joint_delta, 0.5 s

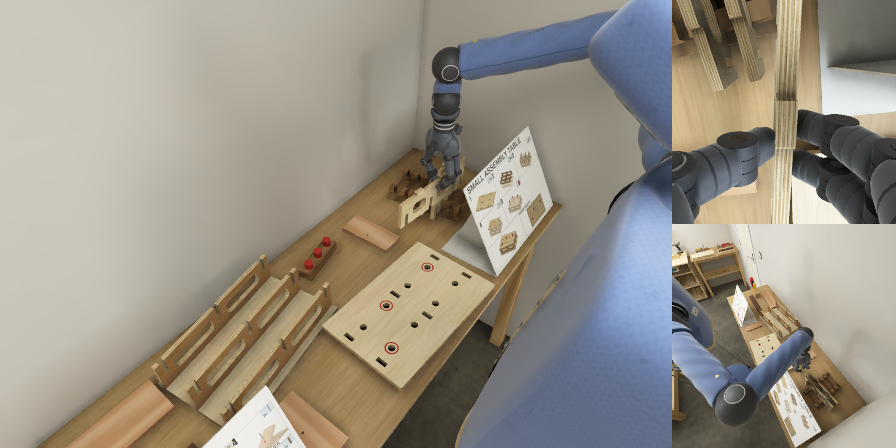R joints 103 65 -116 104 -76 2 -48, 681 -519 215, -2 0 -100, -100 6 2, 6, tips 0 -15 176, 15 13 178, -15 13 177. Torso joints 864. Base. Camera 45 472 1083, 56 -49 -67, -70 -72 -5

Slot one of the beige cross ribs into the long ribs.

R481429519568516498743494t500525487i500477489m500481491 T501 B500500500
